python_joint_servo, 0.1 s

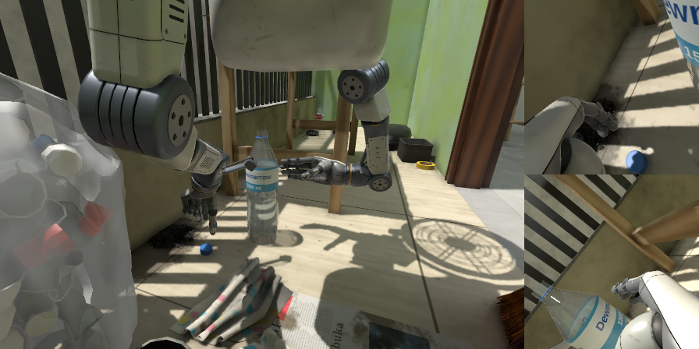R joints -33 7 36 26 147 -103 -70, 75 -255 213, 72 69 -1, 69 -72 1, 96, tips 15 -12 123, 21 106 124, 4 106 125, -13 107 122, -28 104 102. L joints 10 5 -77 70 -20 -41 55, 262 -103 90, 0 1 -100, -80 60 1, 60, tips 15 -9 124, 24 -84 125, 6 -84 125, -10 -40 66, -21 -39 60. Torso joints 68. Camera -92 381 427, 36 -87 -33, -93 -38 -1
right.servo_j([-0.581, 0.120, 0.634, 0.446, 2.566, -1.796, -1.223])
right.gripper.move(0.096)
right.move_thumb(0.015, -0.012, 0.123)
right.move_index(0.021, 0.106, 0.124)
right.move_middle(0.004, 0.106, 0.125)
right.move_ring(-0.013, 0.107, 0.122)
right.move_little(-0.028, 0.104, 0.102)
left.servo_j([0.174, 0.089, -1.340, 1.221, -0.353, -0.721, 0.955])
left.gripper.move(0.060)
left.move_thumb(0.015, -0.009, 0.124)
left.move_index(0.024, -0.084, 0.125)
left.move_middle(0.006, -0.084, 0.125)
left.move_ring(-0.010, -0.040, 0.066)
left.move_little(-0.021, -0.039, 0.060)
torso.move(0.068)

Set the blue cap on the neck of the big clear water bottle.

right.servo_j([-0.630, 0.091, 0.633, 0.557, 2.581, -1.750, -1.192])
left.servo_j([0.177, 0.100, -1.343, 1.254, -0.340, -0.744, 0.944])
left.move_middle(0.006, -0.085, 0.125)
torso.move(0.054)
